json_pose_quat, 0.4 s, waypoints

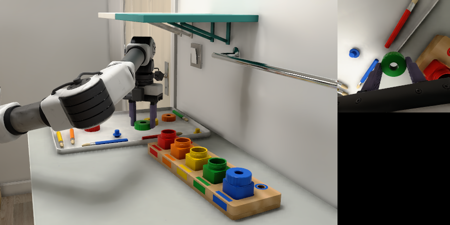R 688 36 72, 0 0 -100, 75 -66 0, 52. Base. Camera 355 -1025 402, 35 90 -26, 93 -36 1
{"arm": {"position": [0.688, 0.036, 0.072], "rotation": [0.002, -0.910, -0.414, 0.000], "gripper": 0.052}, "base": [0.000, 0.000, 0.000]}

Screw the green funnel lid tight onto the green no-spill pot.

{"arm": {"position": [0.655, -0.068, 0.083], "rotation": [0.006, -0.724, -0.689, 0.005], "gripper": 0.047}}
